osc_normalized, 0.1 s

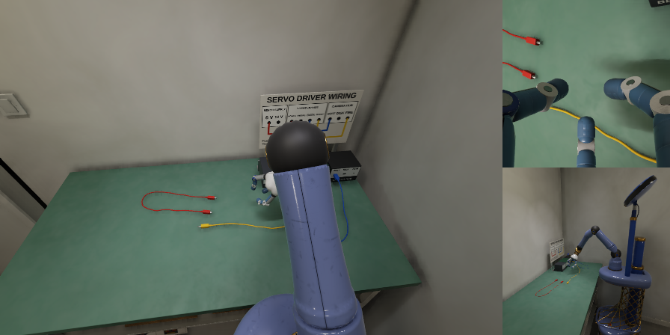R 576 39 104, 34 49 -80, -45 -67 -60, 39, tips 0 -27 147, 24 14 147, -24 14 146. Base. Camera 22 141 752, 73 -9 -68, -12 -99 0

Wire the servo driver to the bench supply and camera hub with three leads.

[-0.030, 0.148, -0.014, -0.003, -0.002, 0.138, 0.45, 0.000, 0.000, 0.000, 0.000, 0.000, 0.000, 0.000, 0.000, 0.000, 0.000, 0.000, 0.000]
